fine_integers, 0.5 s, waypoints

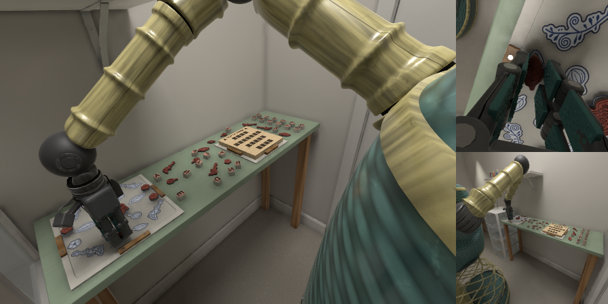R 621 140 43, 0 -4 -100, 99 15 -1, 19. Base. Camera 158 164 453, 64 -58 -51, -70 -71 -8
62068,14000,4313,20359,23631,-479,1891,0,0,0

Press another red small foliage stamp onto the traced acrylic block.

62119,13986,3284,20363,23624,-459,0,2,1,3
